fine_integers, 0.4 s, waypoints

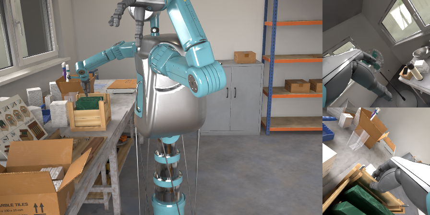R 385 -716 189, -4 -3 -100, -21 -98 4, 4, tips 14 36 124, 24 55 125, 6 55 125. L 215 564 631, 40 32 -86, -57 -65 -51, 96, tips 15 12 123, 21 -106 124, 4 -106 125. Base. Camera 295 1397 666, -19 -94 -27, -98 20 -3
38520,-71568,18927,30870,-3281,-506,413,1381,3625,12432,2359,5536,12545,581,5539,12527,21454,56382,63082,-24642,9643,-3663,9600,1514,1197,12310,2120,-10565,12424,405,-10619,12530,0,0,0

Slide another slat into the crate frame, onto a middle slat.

38677,-71513,18115,31086,-3357,-148,0,1592,4932,12016,2232,4934,12332,574,4931,12226,21522,56353,63102,-24639,9644,-3655,9600,1513,1192,12311,2123,-10561,12426,405,-10614,12531,1,-12,3
